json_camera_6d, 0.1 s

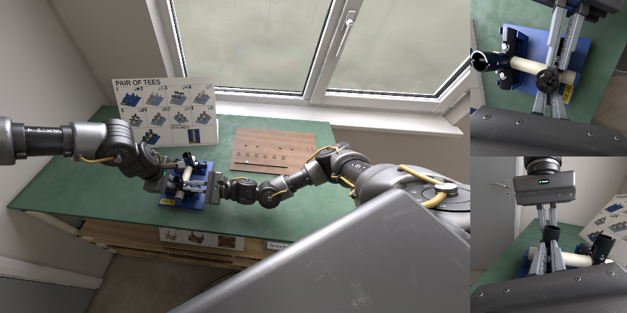R -169 103 658, -99 -9 7, 10 -96 27, 10. L -225 96 661, 12 42 90, -12 91 -41, 8. Base. Camera 655, 0 -63 -77
{"right": {"position": [-0.169, 0.103, 0.658], "rotation": [-0.048, -0.278, -0.959, 0.103, -0.957, 0.272], "gripper": 0.010}, "left": {"position": [-0.225, 0.096, 0.661], "rotation": [0.986, 0.060, -0.154, -0.119, 0.905, -0.408], "gripper": 0.008}, "base": [0.000, 0.000, 0.000]}

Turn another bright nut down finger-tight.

{"right": {"position": [-0.169, 0.101, 0.658], "rotation": [0.011, -0.672, -0.741, 0.114, -0.735, 0.668], "gripper": 0.007}, "left": {"position": [-0.225, 0.096, 0.661], "rotation": [0.986, 0.060, -0.154, -0.119, 0.906, -0.407], "gripper": 0.000}, "base": [0.000, 0.000, 0.000]}
